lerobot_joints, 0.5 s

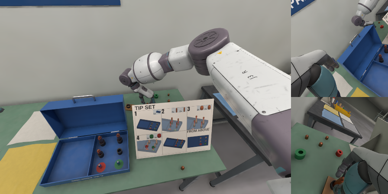R joints 119 13 -126 73 -79 96 -10, 760 -123 70, 0 -1 -100, -43 -90 0, 20, tips 21 37 153, 30 77 155, 6 78 155. L joints 80 110 -52 125 108 -52 -10, 487 496 357, 1 1 -100, -90 44 -1, 119, tips 22 14 152, 30 -130 154, 6 -130 154. Torso joints 479. Base. Head -10 42. Camera 199 -14 649, 73 -13 -67, -17 -98 0
{"right_j1.pos": 118.7, "right_j2.pos": 13.4, "right_j3.pos": -126.2, "right_j4.pos": 73.1, "right_j5.pos": -79.5, "right_j6.pos": 95.5, "right_j7.pos": -9.6, "right_grip.pos": 17, "right_thumb_x.pos": 21.3, "right_thumb_y.pos": 37.1, "right_thumb_z.pos": 153.0, "right_index_x.pos": 30.1, "right_index_y.pos": 77.4, "right_index_z.pos": 154.8, "right_middle_x.pos": 5.5, "right_middle_y.pos": 78.4, "right_middle_z.pos": 154.5, "left_j1.pos": 79.5, "left_j2.pos": 109.8, "left_j3.pos": -51.7, "left_j4.pos": 124.6, "left_j5.pos": 107.8, "left_j6.pos": -51.8, "left_j7.pos": -9.9, "left_grip.pos": 100, "left_thumb_x.pos": 21.5, "left_thumb_y.pos": 13.7, "left_thumb_z.pos": 151.9, "left_index_x.pos": 29.9, "left_index_y.pos": -129.6, "left_index_z.pos": 153.6, "left_middle_x.pos": 5.8, "left_middle_y.pos": -130.1, "left_middle_z.pos": 154.5, "t1.pos": 479.1, "forward.pos": 0.0, "left.pos": 0.0, "turn_left.pos": 0.0, "pan.pos": -10.0, "tilt.pos": 41.9}

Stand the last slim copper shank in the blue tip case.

{"right_j1.pos": 118.8, "right_j2.pos": 13.4, "right_j3.pos": -126.2, "right_j4.pos": 73.1, "right_j5.pos": -79.5, "right_j6.pos": 95.6, "right_j7.pos": -9.6, "right_grip.pos": 4, "right_thumb_x.pos": 21.4, "right_thumb_y.pos": 44.4, "right_thumb_z.pos": 153.0, "right_index_x.pos": 30.1, "right_index_y.pos": 67.0, "right_index_z.pos": 154.9, "right_middle_x.pos": 5.5, "right_middle_y.pos": 69.0, "right_middle_z.pos": 154.6, "left_j1.pos": 79.5, "left_j2.pos": 109.8, "left_j3.pos": -51.7, "left_j4.pos": 124.6, "left_j5.pos": 107.8, "left_j6.pos": -51.8, "left_j7.pos": -9.9, "left_grip.pos": 100, "left_thumb_x.pos": 21.5, "left_thumb_y.pos": 13.7, "left_thumb_z.pos": 151.9, "left_index_x.pos": 29.9, "left_index_y.pos": -129.6, "left_index_z.pos": 153.6, "left_middle_x.pos": 5.8, "left_middle_y.pos": -130.1, "left_middle_z.pos": 154.5, "t1.pos": 479.1, "forward.pos": 0.0, "left.pos": 0.0, "turn_left.pos": 0.0, "pan.pos": -9.9, "tilt.pos": 41.9}
